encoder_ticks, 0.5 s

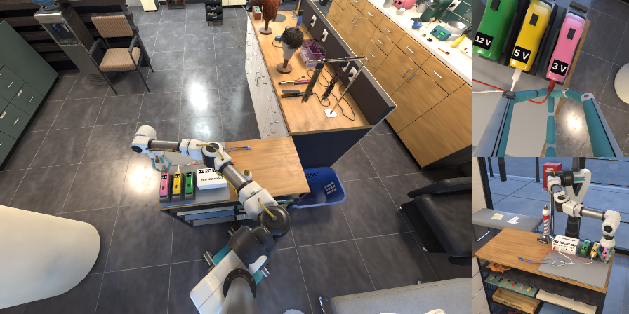R joints 83 10 -81 54 90 -94 0, 692 -32 58, -17 11 -98, 72 70 -4, 1, tips 0 -11 199, 4 4 198, -3 3 200. Torso joints 368. Base. Head -42 60. Camera 56 -54 1026, 37 -33 -87, -67 -74 0
2998,2156,1127,2660,3071,980,2049,1,0,-11,199,4,4,198,-3,3,200,368,0,0,2048,1570,2731

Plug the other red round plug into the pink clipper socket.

2998,2148,1130,2636,3074,978,2031,15,0,6,193,-11,-7,191,18,-11,189,368,0,0,2048,1570,2731
